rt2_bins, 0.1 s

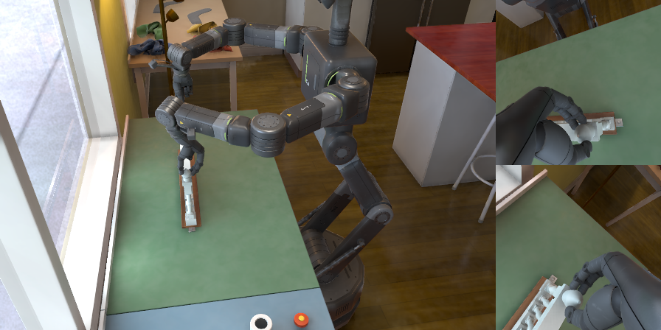R 535 -220 1033, -2 37 -93, 3 -93 -37, 22, tips 15 28 124, 24 64 125, 6 66 125, -10 42 57, -21 41 52. L 532 222 1032, 33 18 -93, 82 43 37, 23, tips 16 -28 124, 23 -67 126, 7 -66 125, -10 -43 56, -22 -41 51. Base. Camera 512 1375 1893, -12 -80 -59, -99 15 0

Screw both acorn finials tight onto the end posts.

0 128 128 128 128 129 125 196 128 126 128 128 130 128 128 130 128 128 128 128 128 128 128 128 128 128 128 128 125 193 128 130 128 128 126 128 128 126 128 128 128 128 128 128 128 128 128 128
